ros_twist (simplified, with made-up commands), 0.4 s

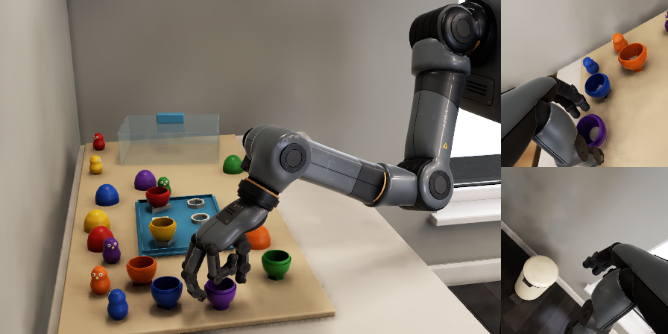R 428 -183 991, 0 0 -100, 100 0 0, 96, tips 17 -13 122, 29 106 123, 6 107 125, -18 107 121. L -126 741 877, 0 -1 -100, 18 -98 1, 58, tips 17 -9 124, 27 -84 125, 6 -84 125, -13 -40 66. Base. Camera -968 1015 1386, 88 -34 -34, -36 -93 -1

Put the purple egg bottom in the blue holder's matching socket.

right_twist: {linear: {x: 0.000, y: 0.000, z: 0.000}, angular: {x: 0.00, y: 0.00, z: 0.00}}
right_gripper: {position: 0.096}
right_thumb: {thumb_x: 0.000, thumb_y: 0.000, thumb_z: 0.000}
right_index: {index_x: 0.000, index_y: 0.000, index_z: 0.000}
right_middle: {middle_x: 0.000, middle_y: 0.000, middle_z: 0.000}
right_ring: {ring_x: 0.000, ring_y: 0.000, ring_z: 0.000}
left_twist: {linear: {x: 0.000, y: -0.001, z: -0.016}, angular: {x: 0.00, y: 0.00, z: 0.00}}
left_gripper: {position: 0.057}
left_thumb: {thumb_x: -0.001, thumb_y: -0.008, thumb_z: 0.000}
left_index: {index_x: -0.001, index_y: 0.007, index_z: 0.000}
left_middle: {middle_x: 0.000, middle_y: 0.008, middle_z: 0.000}
left_ring: {ring_x: 0.000, ring_y: 0.000, ring_z: 0.000}
cmd_vel: {linear: {x: 0.000, y: 0.000}, angular: {z: 0.000}}
